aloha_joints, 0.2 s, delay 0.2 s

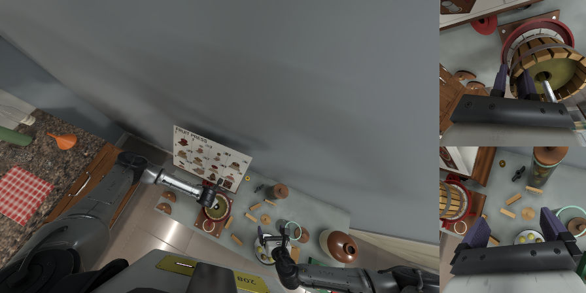R joints 19 59 -114 124 -45 -70 -72, 146 -246 239, 62 15 -77, 23 -97 0, 94. L joints 42 24 -113 104 33 -68 -116, 230 71 171, 0 0 -100, -59 -80 1, 23. Torso joints 680. Base. Head 11 69. Camera 215 11 1023, 36 7 -93, 19 -98 0
[0.741, 0.425, -1.972, 1.807, 0.576, -1.185, -2.020, 0.25, 0.340, 1.026, -1.993, 2.159, -0.783, -1.214, -1.255, 1.00, 0.680, 0.000, 0.000, 0.000, 0.195, 1.199]

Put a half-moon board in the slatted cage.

[0.764, 0.444, -1.966, 1.869, 0.589, -1.220, -2.009, 0.25, 0.341, 1.026, -1.993, 2.159, -0.782, -1.214, -1.256, 1.00, 0.680, 0.000, 0.000, 0.000, 0.194, 1.199]
